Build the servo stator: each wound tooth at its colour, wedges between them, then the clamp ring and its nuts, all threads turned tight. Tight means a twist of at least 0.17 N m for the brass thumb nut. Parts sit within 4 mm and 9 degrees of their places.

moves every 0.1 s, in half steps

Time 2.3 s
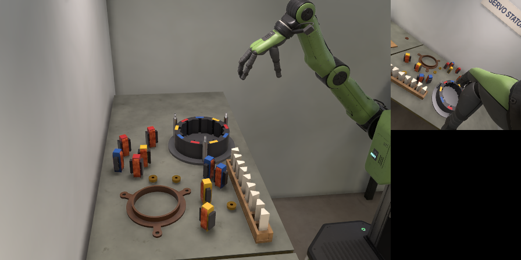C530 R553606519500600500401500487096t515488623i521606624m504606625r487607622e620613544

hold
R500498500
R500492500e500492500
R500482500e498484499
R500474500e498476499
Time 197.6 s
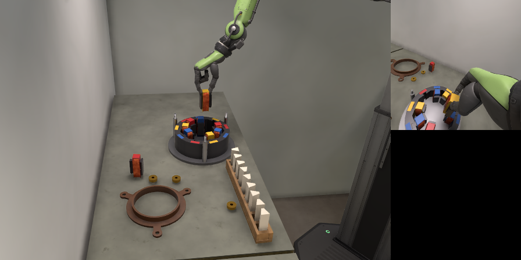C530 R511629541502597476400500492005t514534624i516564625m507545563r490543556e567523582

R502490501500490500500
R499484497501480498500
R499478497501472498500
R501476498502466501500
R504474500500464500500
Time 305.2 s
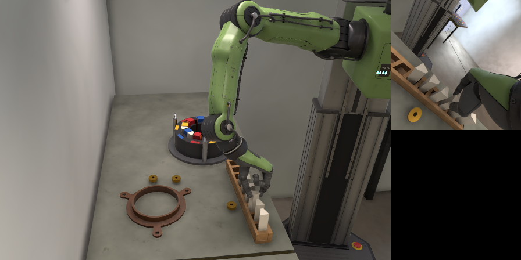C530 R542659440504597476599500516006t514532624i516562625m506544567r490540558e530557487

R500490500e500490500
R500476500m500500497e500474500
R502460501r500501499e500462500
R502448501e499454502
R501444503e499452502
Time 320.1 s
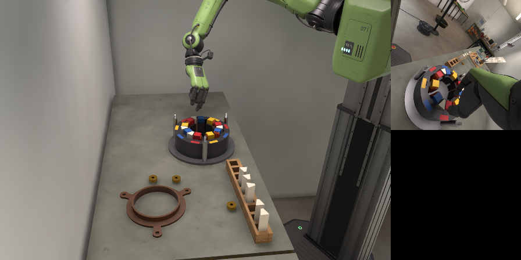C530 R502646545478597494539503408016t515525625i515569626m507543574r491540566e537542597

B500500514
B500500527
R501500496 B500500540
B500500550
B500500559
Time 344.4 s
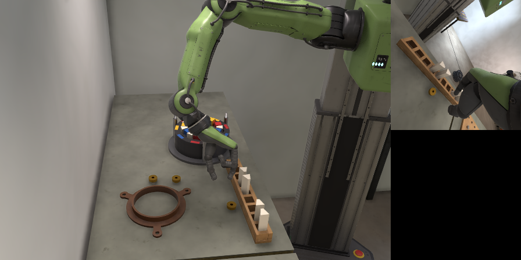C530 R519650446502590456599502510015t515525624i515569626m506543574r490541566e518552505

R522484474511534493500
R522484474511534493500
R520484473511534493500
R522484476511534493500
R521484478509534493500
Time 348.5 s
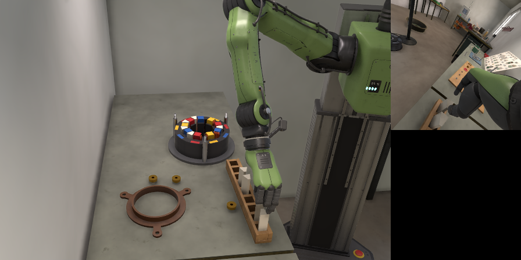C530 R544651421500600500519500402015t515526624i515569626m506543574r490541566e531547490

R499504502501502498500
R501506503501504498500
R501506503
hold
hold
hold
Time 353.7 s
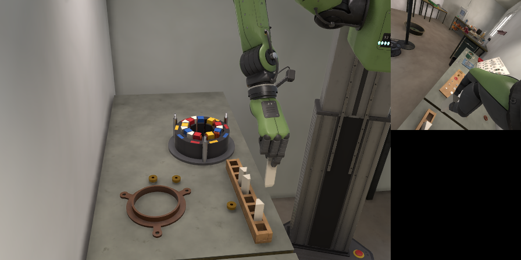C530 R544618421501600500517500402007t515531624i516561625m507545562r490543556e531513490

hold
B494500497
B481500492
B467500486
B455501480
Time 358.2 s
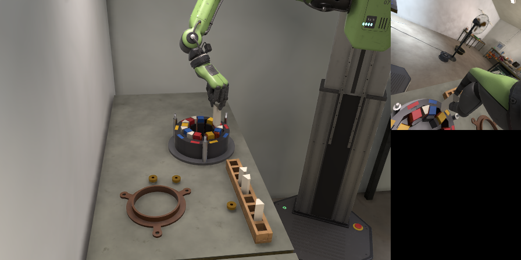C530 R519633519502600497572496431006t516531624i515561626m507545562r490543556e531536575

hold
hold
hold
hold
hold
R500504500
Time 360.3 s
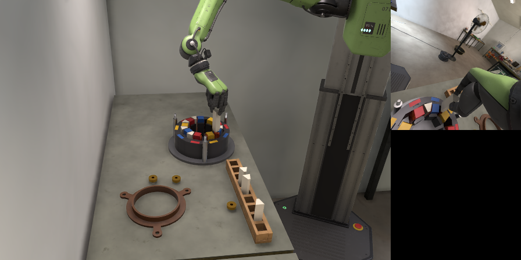C530 R519638519503600496570496429006t515532624i516561626m507545562r490543556e531541576

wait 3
R500502500
R500504500
R502506501
R500506500e500508500
R500506500e500510500
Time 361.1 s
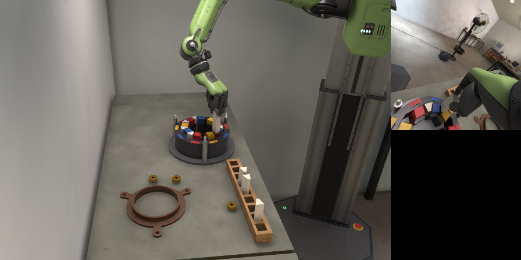C530 R519639520503600496570496429006t515532624i516561626m507545562r490543556e531543576

R500508500e500510500
R500508500e500510500
R500508500e500512500
R500508500e500512500
R501508498e500510500
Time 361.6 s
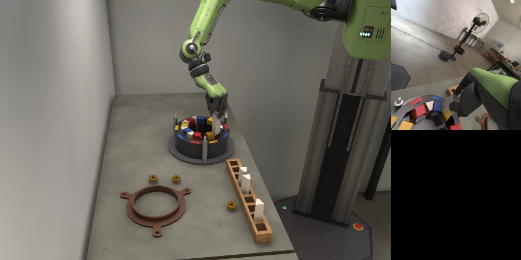C530 R519641520503600496570495429006t515532624i516561626m507545562r490543556e531545576

R503508499e500512500
R502508501e500512500
R500508500e500510500
R500508500e500508500
R500506500e500506500
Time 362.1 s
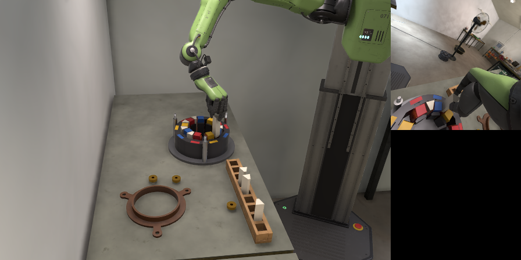C530 R519644519503600496570495429006t515532624i516561626m507545562r490543556e531547576

R500504500e500504500
Re500504500
hold
hold
R500504500e500506500
R500518500e500520500
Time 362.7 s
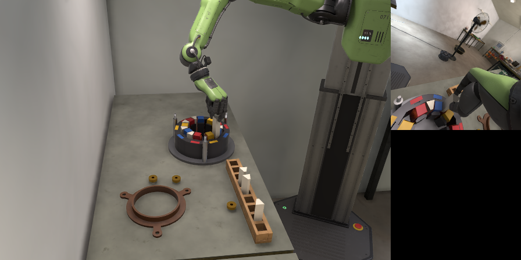C530 R519644519503600496570495429006t515532624i516561626m507545562r490543556e531548576

R500536500e500534500
R500548500e500544500
R498552499e500548500
R500548500e500546500
R500538500e500542500
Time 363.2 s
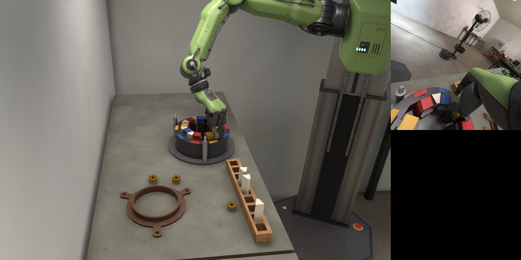C530 R519655520502600496570496429006t514532624i516562626m507545562r490543556e531559576

R500522500t507538481e500528500
hold
hold
hold
R502500501
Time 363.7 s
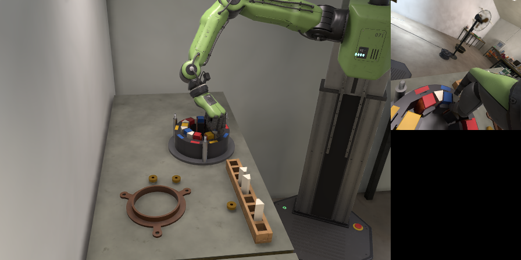C530 R519659520503600496570495429006t515532624i516561626m507545562r490543556e531562576

Rt506537482i507462479
Rt503519494i503480493
Rt500499500i499500500
Rt500498500i500502500
Rt500498500i500503500
Rt500497500i500503500
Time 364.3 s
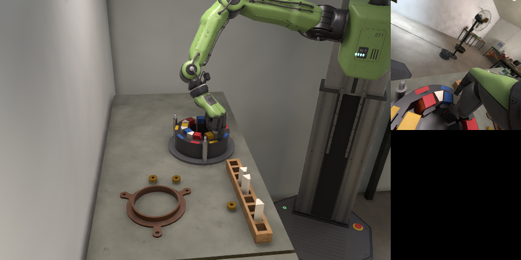C530 R519659520503600496570495429011t514529624i515565626m507545562r490543556e531562576

Rt501494500i500506500m500499503r500499503
Rt501496500i500504499m500499507r500498506
Rm500499509r501497507
Rr500499506
Rm499500505r500500504
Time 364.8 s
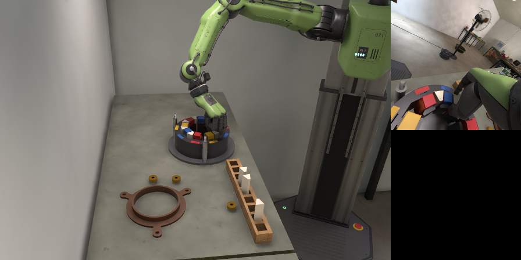C530 R519659520503600496570495429017t515524624i515569625m507543571r490540563e531562576

Rr500500503
Rr500500502
hold
Rm500500501
hold
R500494500
R500480500e500482500
R502464501e500466500
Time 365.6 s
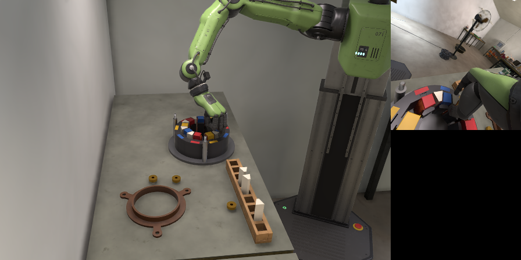C530 R519658520503600496570495429017t515524624i516570625m506543574r490540566e531561576

R502458501e500460500
R502466501e500466500
R502482501e500482500
Re500496500
hold
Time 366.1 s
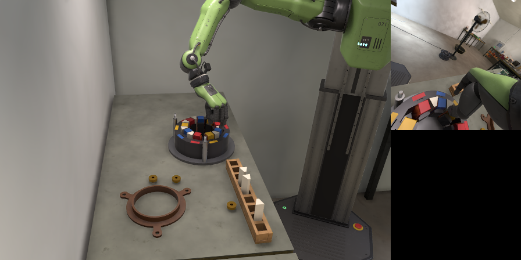C530 R519650520503600496570496429017t515524624i516570625m506543574r490540566e531554576

hold
hold
B501500502
B508500513
B519501531
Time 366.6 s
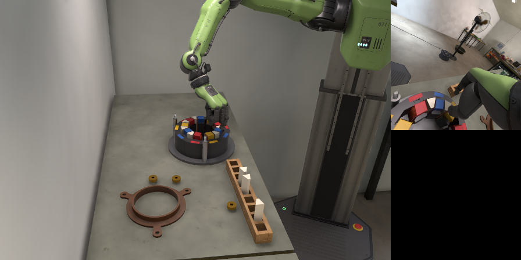C530 R520650518503600496571495430017t515524624i516570625m506543574r490540566e531554574

B530501550
R500502487 B536502561
B538502564
R503498497500498500500 B535502559
B527502546
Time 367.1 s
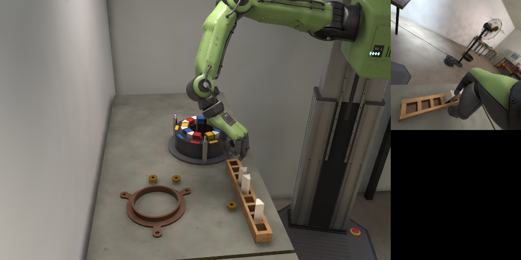C530 R531650468504600497585495447017t515524624i516570625m506543574r490540566e529554531

B516501528
R499498508
hold
hold
R499498502500502500500
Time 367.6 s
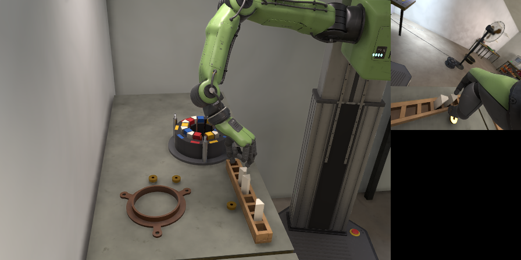C530 R534650463504600497587495450017t515524624i516570625m506543574r490540566e530554521

hold
hold
hold
hold
R504494489502508501500t500498500i500502500
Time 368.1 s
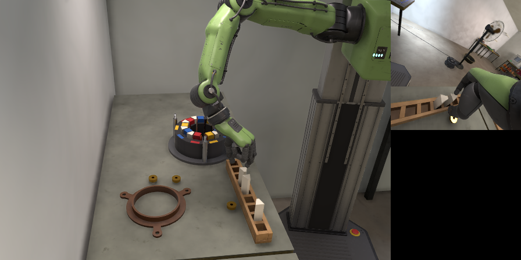C530 R533650463504600497586495449017t515524624i516570625m506543574r490540566e530554521

R507488475502518501500
R511482464502526501500
R513478458504532501500
R512476455503536503500
R510478455503536503500
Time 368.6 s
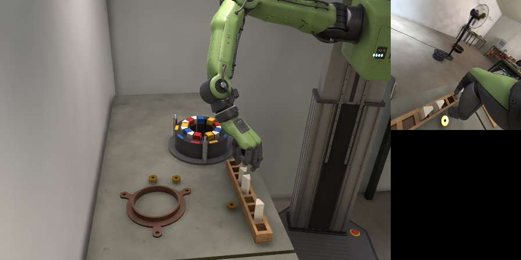C530 R536645453502600500569498427020t515522624i516572625m506543574r490540566e532550520

R512478455501536503500
R512478455501536503500
R513478458502534501500
R513476458502534501500
R512478455499536502500
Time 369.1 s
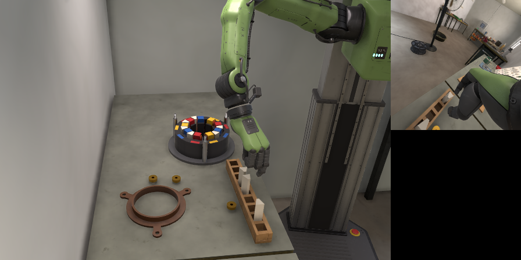C530 R539639441501600501542501409020t515522624i516572625m506543574r490540566e535543515

R514480456499536502500
R513482458499534502500
R513484458497534501500
R510486467498526499500
R508490477498516499500
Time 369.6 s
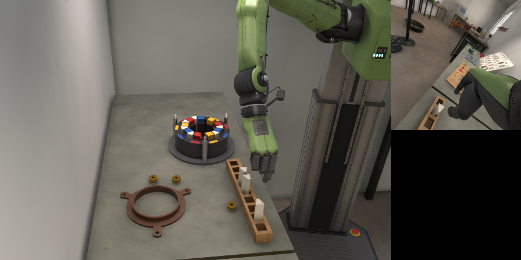C530 R542635431500600501516501401020t515522624i516572625m506543574r490540566e542536506

R503496491498508499500
hold
R500500500
hold
hold
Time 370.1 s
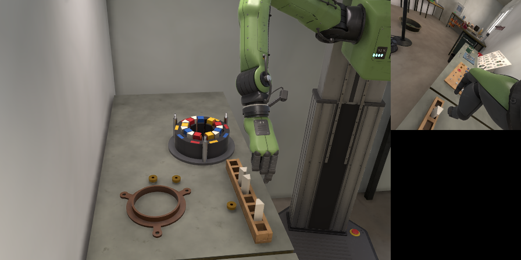C530 R543635430500600500512500401020t515522624i516572625m506543574r490540566e543536505

R500500500500500500500
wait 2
R502502501
R502510501e499510502
R502524501e499526502
R500540500e501538498
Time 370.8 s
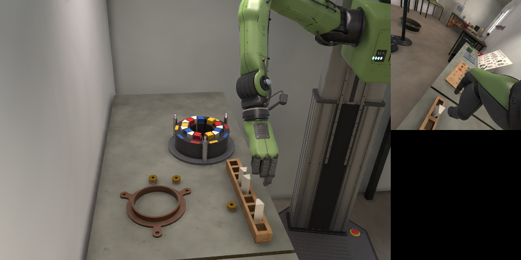C530 R543638430500600500512500401020t515522624i516572625m506543574r490540566e543538505

R499552497e502546494
R499556497e503548492
R501550498e501546496
R501540498e499542502
R501526498e498534506
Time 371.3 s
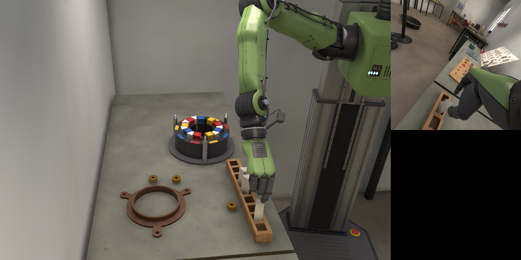C530 R543651430500600500512500401020t515522624i516572625m506543574r490540566e543551505

hold
hold
hold
hold
hold
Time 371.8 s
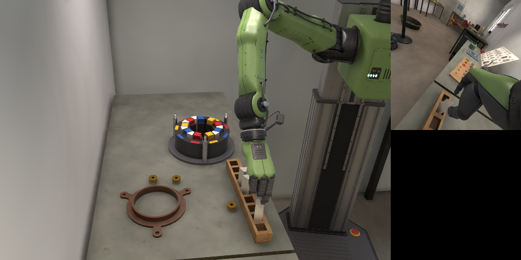C530 R543651430500600500512500401020t515522624i516572625m506543574r490540566e543553505

R500502504500496500500
R501500509500492500500
hold
hold
hold
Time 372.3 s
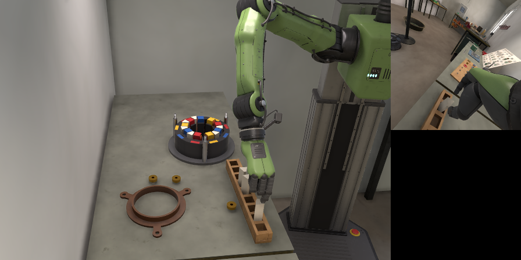C530 R543651431500600500516500401020t515522624i516572625m506543574r490540566e542553506

hold
R500504500
R500516500e500518500
R500532500e499534502
R501538498e500540500
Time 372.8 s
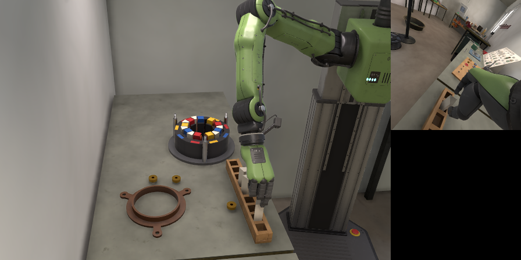C530 R543655431500600500516500401020t515522624i516572625m506543574r490540566e542557507

R501530498e500532500
R501514498e500516500
hold
hold
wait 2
Rt500504500i499496500
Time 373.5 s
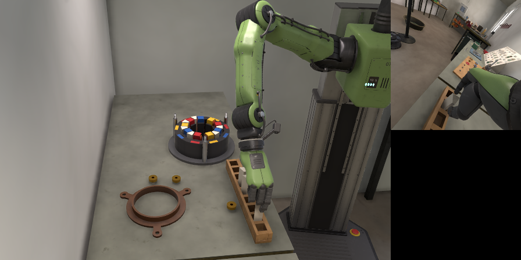C530 R543659431500600500516500401020t515522624i516572625m506543574r490540566e542561506

hold
Rt500504500
Rt500504500i500496500
Ri500496500
Rt500503500i500495500
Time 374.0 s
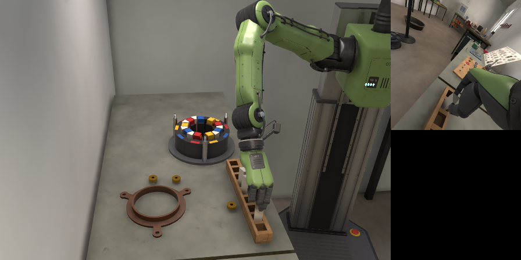C530 R543659431500600500516500401012t515528624i515567625m506543574r490540566e542561506

Rt500503500i500495500
Rt500503500i501495500
Rt500504499i501495499
Rt502519493i504480492m500501498r500500498
Rt504533485i506467483m500500497r500500497
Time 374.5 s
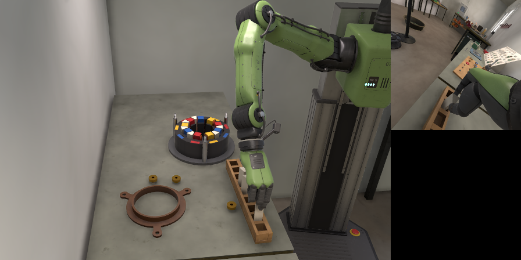C530 R543659431500600500516500401008t515530624i516563626m506543574r490540566e542561506

Rt505538481i507463480m500500497
Rt505538481i506464480m500500497r500500497
Rm500500497r500500497
Rm500500497
Rm500500497r500501497
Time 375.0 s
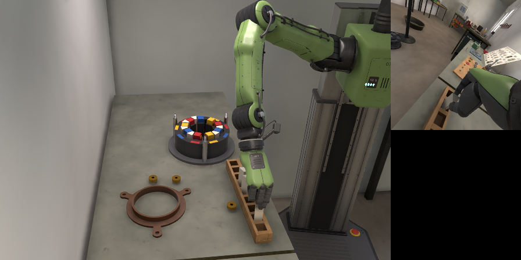C530 R543659431500600500516500401006t516532624i516562625m506544569r490540561e542561507

hold
R502498501m500500497r500501497
R502488501e500486500
R500472500m500500497r500501498e500472500
R500456500e499460502
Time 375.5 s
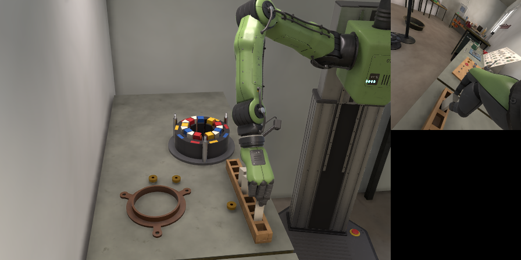C530 R543655430500600500516500401006t516532624i516562625m506544565r490542557e543558506

R501448503e498454506
R501446503m500501498r500501499e498454506
R501450503e499454504
R499452502e499456502
R499452502e500456500
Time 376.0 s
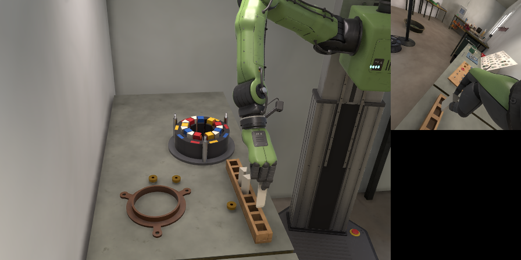C530 R543641430501600499516499401006t516532624i516562625m506545562r490543556e542545507

R499452502e500456500
R501452503e500454500
R501454503e500456500
R501462503e501458496
R501476503e502470494
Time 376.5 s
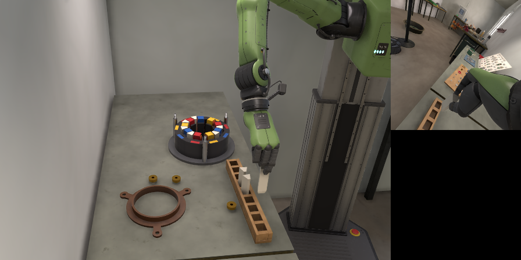C530 R543630431500600500516500401006t516532624i516562625m506545562r490543556e542533507

R502492501e501488496
hold
hold
hold
hold
B497500497
